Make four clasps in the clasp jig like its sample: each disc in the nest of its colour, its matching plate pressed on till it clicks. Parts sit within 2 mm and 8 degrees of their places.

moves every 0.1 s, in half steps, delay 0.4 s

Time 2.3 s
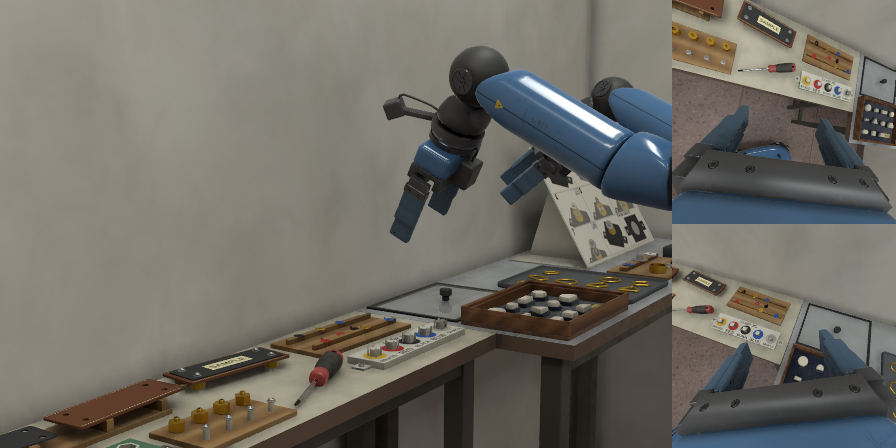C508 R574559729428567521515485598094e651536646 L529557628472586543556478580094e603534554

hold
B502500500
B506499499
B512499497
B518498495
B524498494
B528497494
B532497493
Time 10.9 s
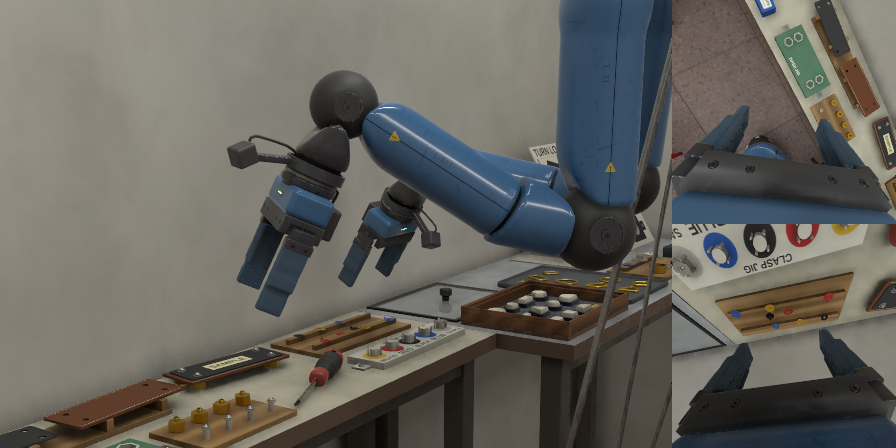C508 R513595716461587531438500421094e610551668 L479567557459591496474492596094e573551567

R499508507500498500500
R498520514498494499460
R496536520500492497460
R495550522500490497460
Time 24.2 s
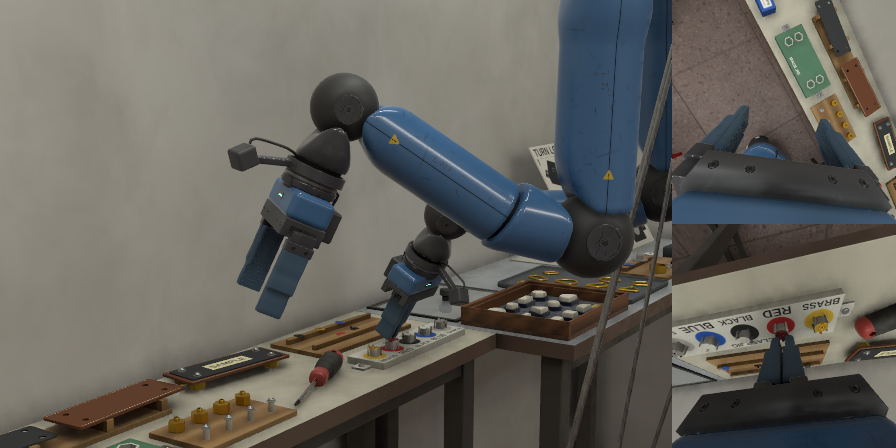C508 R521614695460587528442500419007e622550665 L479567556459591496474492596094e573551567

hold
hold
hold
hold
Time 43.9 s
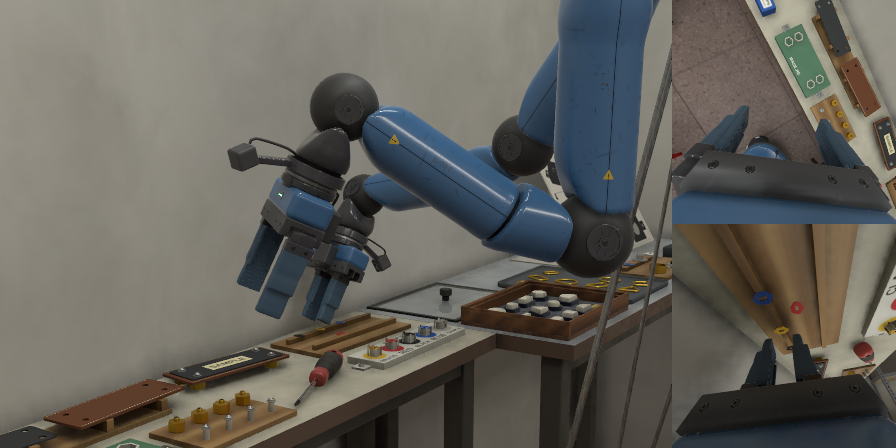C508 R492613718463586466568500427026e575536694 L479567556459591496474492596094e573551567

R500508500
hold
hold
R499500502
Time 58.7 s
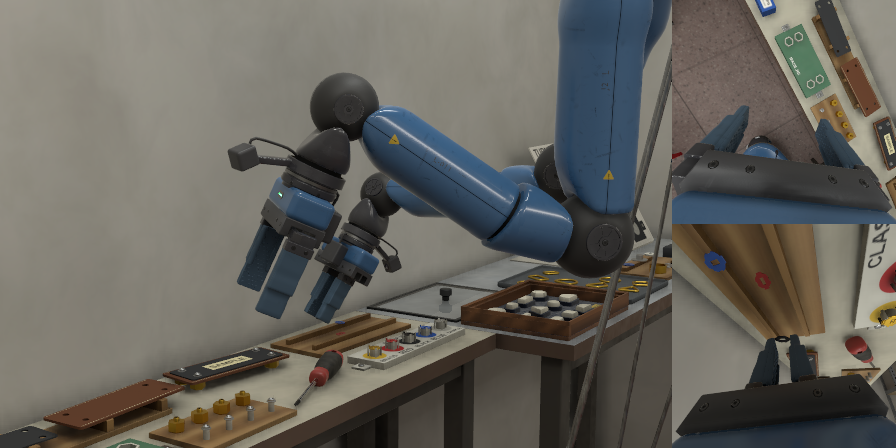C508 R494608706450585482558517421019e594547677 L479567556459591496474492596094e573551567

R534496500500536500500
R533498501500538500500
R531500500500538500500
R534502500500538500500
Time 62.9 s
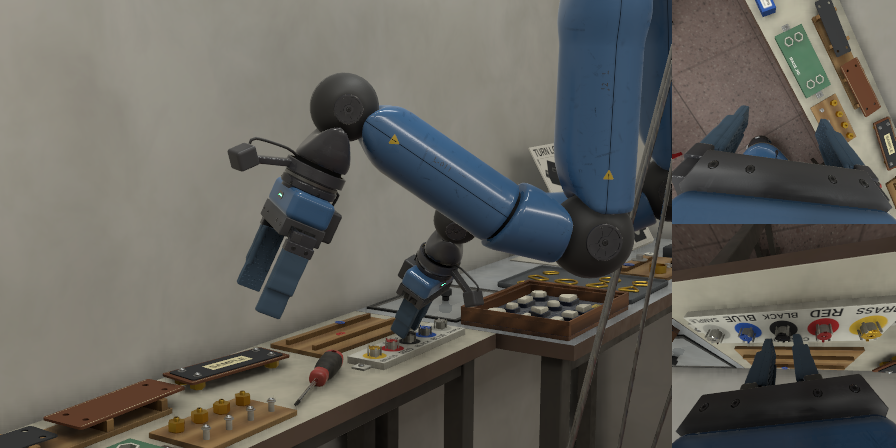C508 R529614705466585539442514419026e626550663 L479567556459591496474492596094e573551567

R500498500496500505500
hold
R500500500500500500484
hold
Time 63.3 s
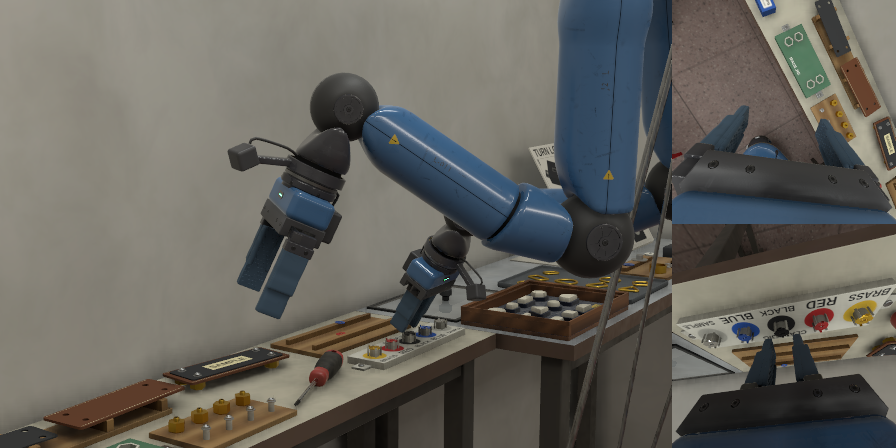C508 R529612705458585531441500419026e628550661 L479567556459591496474492596094e573551567

hold
hold
hold
hold
hold
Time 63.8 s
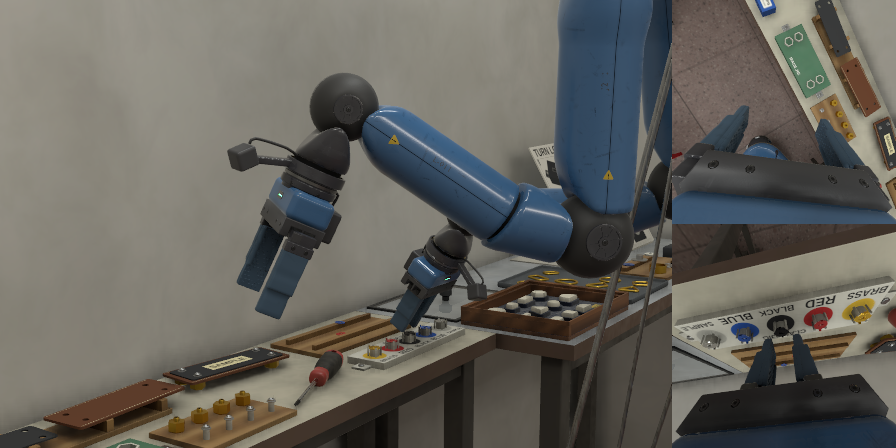C508 R529612705457585531441500419026e628550661 L479567556459591496474492596094e573551567

R500502500
R500504500
R500506500
R500508500
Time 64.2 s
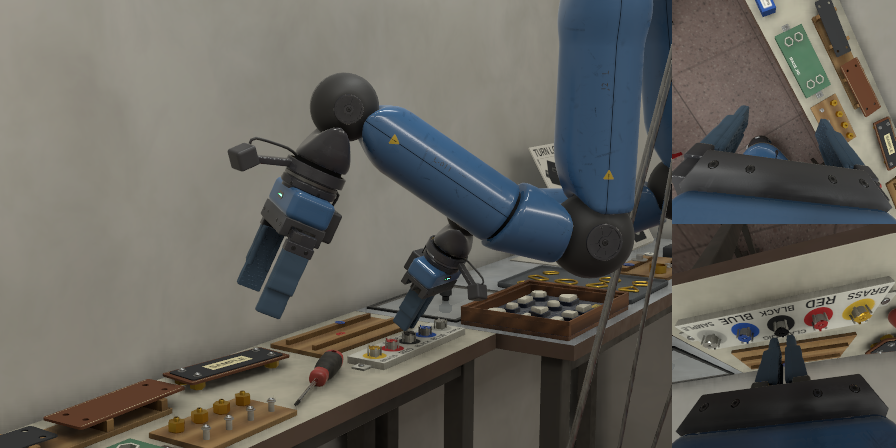C508 R529612705457585531441500419010e628550661 L479567556459591496474492596094e573551567

R500508500
R500510500
R500514500
R500518500
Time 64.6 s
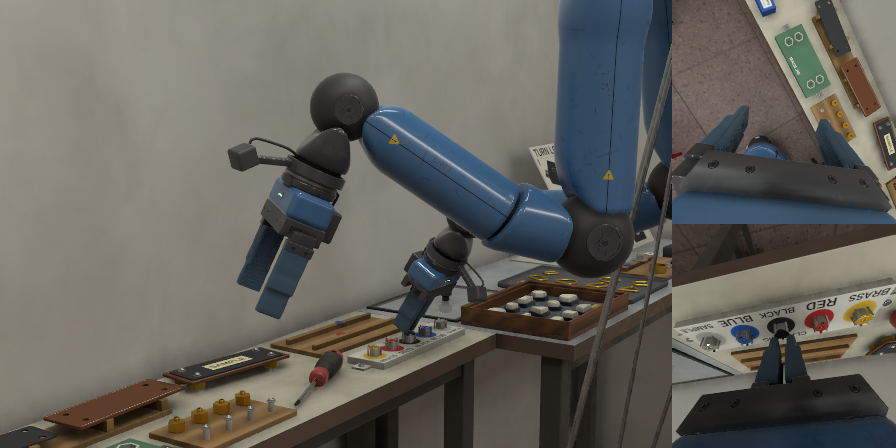C508 R529613705457585531441500419010e628550661 L479567556459591496474492596094e573551567

R500522500
R500524500
hold
hold
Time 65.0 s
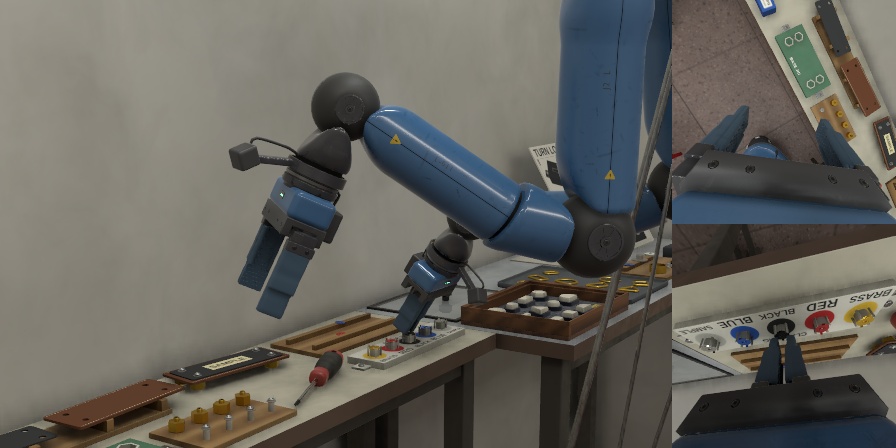C508 R529613705457584532441500419010e628550661 L479567556458591496474492596094e573551567

R500506500
R500488500
R496482505498492499500
R492482506500484500500
R487484510500478500500
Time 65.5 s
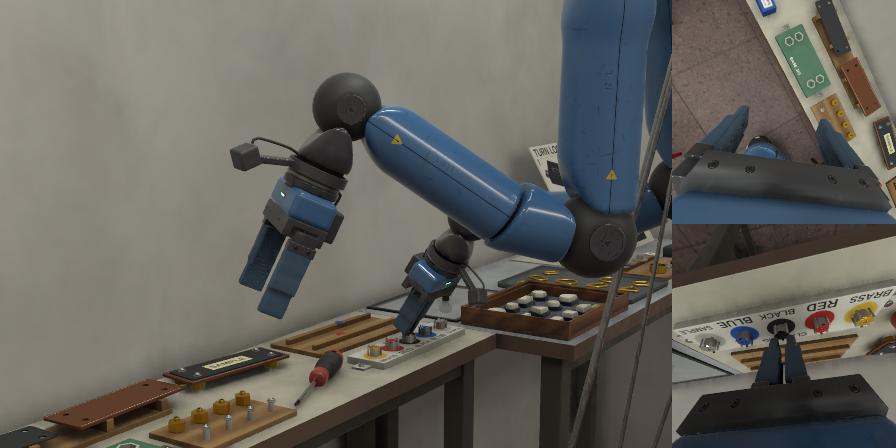C508 R529613705457584532441500419010e628550661 L479567556458591496474492596094e573551567

R481486513500470500516
R476490519500466500500
R474492522498464499500
R472494521500462497500
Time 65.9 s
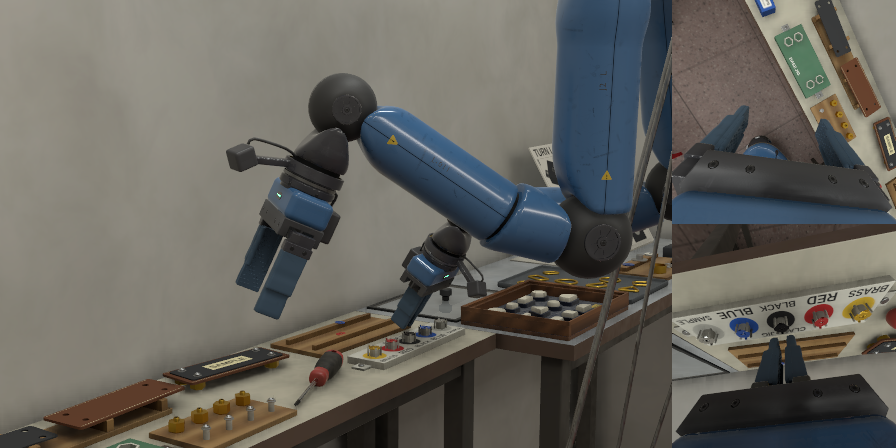C508 R527611706455585528448500415010e627550661 L478567557459591496474492596094e573551567

R473494519501462498500
R475494521500462500500
R475496521500462500500
R475498521500462500500
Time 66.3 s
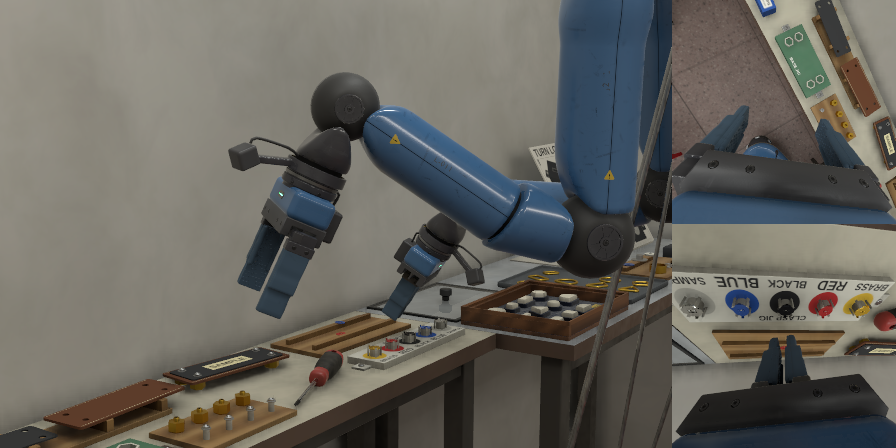C508 R522608710450585515471500404023e620551663 L479567556459591496474492596094e573551567

R475500521501462498500
R475500521501462498500
R476500519500462500500
R478502520500462500500
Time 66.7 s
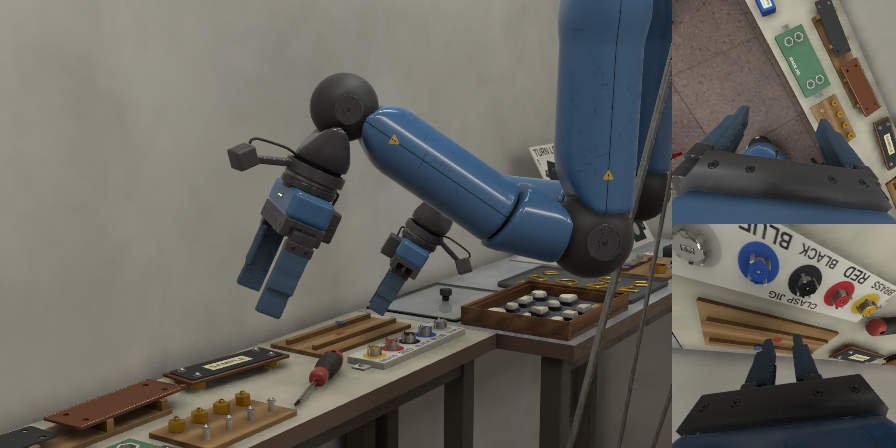C508 R516607715448586500500500400026e610550670 L479567556459591496474492596094e573551567

R478502520501464498500
R476504522501464498500
R476506522501462498500
R478508520500462500500
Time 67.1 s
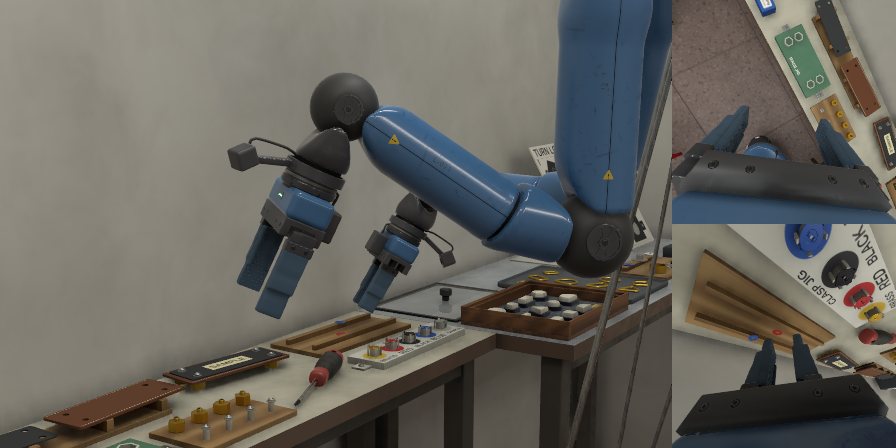C508 R511608719451586485529500404026e600548679 L479567557459591496474492596094e573551567

R479508519500464500500
R483510517501468498500
R486510514501474498500
R488510511500482500500
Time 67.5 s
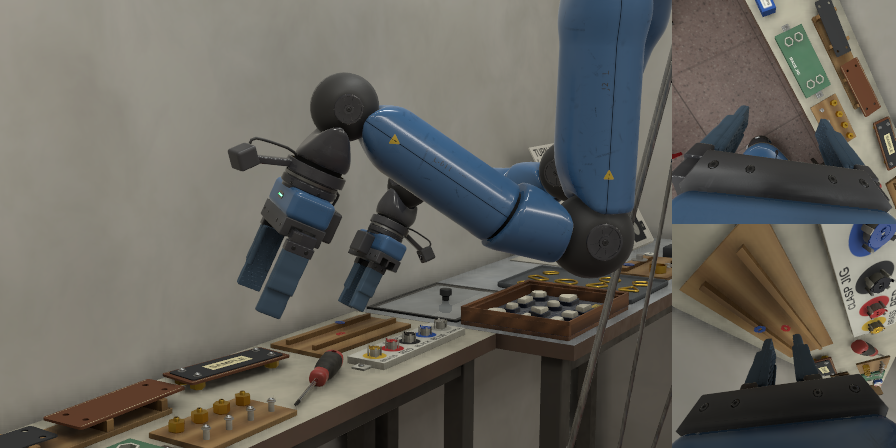C508 R506609724457586472555500417026e588543690 L479567556459591496474492596094e573551567

R491508508500490500500
R495506506
R497504503
hold
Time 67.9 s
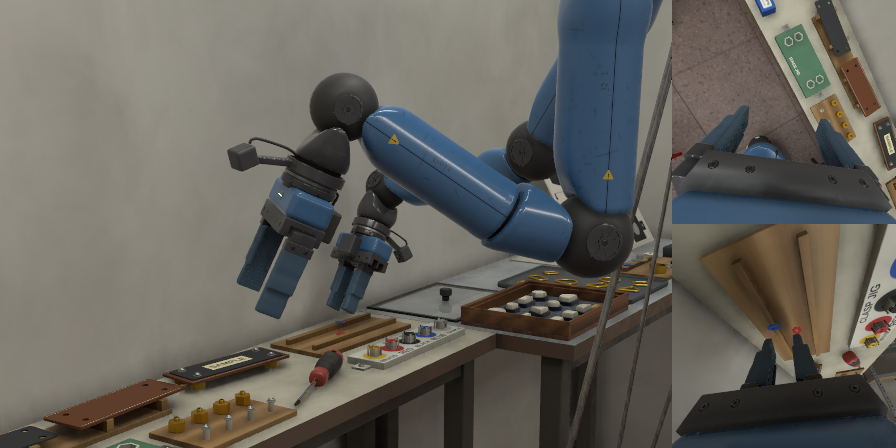C508 R502611728465586464572500431026e578536699 L479567557459591496474492596094e573551567

hold
R500500500
hold
hold
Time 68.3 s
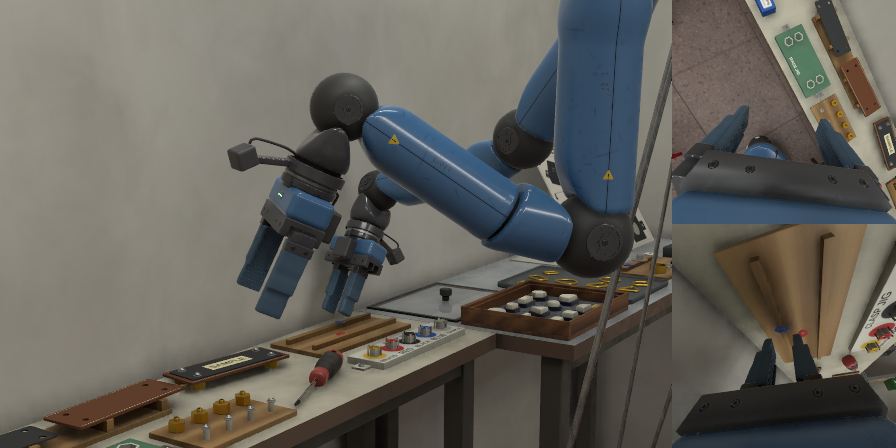C508 R501613729466586463574500433026e576534701 L479567557459591496474492596094e573551567

R500502500
R500508500
R500512500501498498500
R500514500
R500510500
R500508500
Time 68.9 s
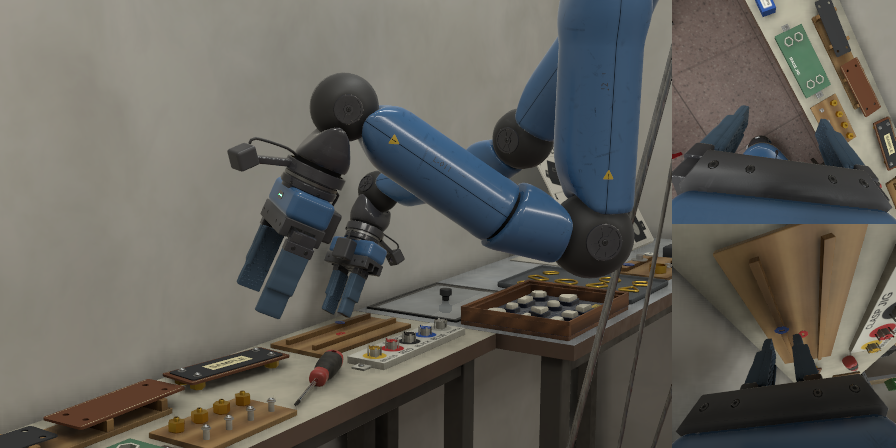C508 R501614729466586463574500433026e576534701 L479567556459591496474492596094e573551567

hold
R501502498
R500500500500502500492
R500500500
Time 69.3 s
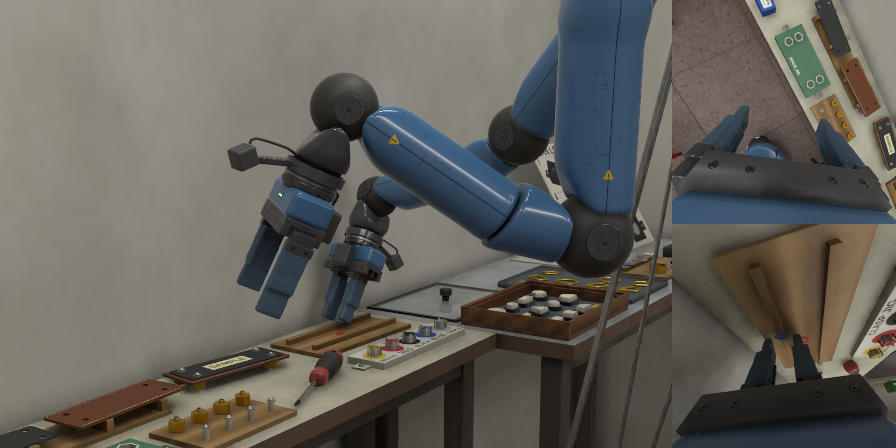C508 R501616729467587463575500434026e575533702 L479567557459591496474492596094e573551567

hold
hold
hold
hold
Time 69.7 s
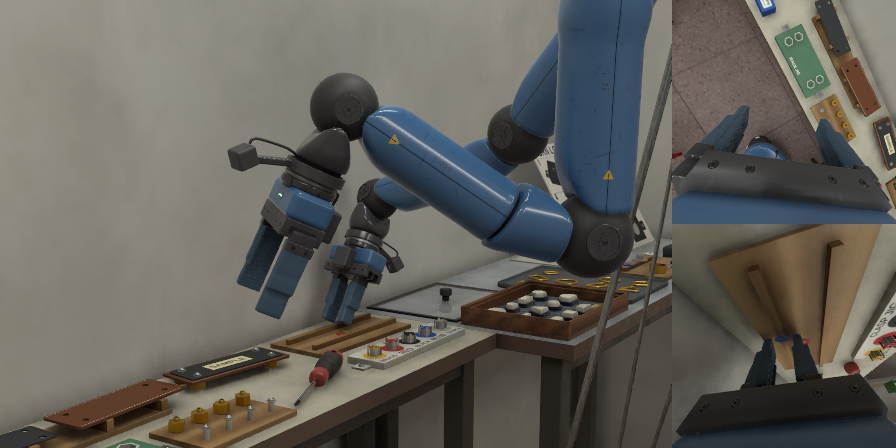C508 R501617729467587463574500433026e575533702 L479567557459591496474492596094e573551567

hold
R500492500
R501486498
R504484498500506500500
